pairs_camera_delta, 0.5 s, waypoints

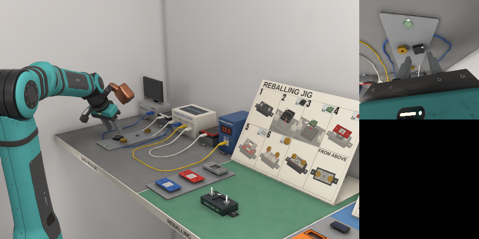R -257 35 1752, 30 69 66, -83 -15 53, 42. Camera 632, -4 -95 -31

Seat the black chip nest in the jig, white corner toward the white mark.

position x=+11 y=+21 z=+22 rotation rx=+0.0 ry=+0.6 rz=+0.1
